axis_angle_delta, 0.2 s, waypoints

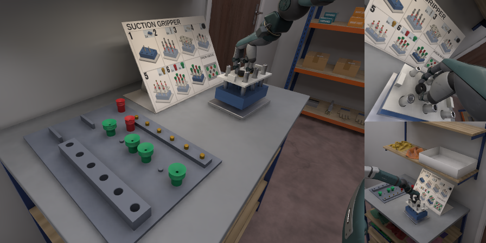R 558 -134 136, 0 0 -100, 96 -29 0, 8, tips 7 30 125, 24 61 125, 6 45 70. Base. Camera 224 507 365, 57 -62 -54, -71 -70 5

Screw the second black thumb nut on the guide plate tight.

position: 0.0 0.0 0.1; gripper: 0.0; thumb: 1.4 1.7 -0.6; index: -0.5 -1.5 -0.6; middle: 0.0 0.0 -0.1
base: 0.0 0.0 0.1
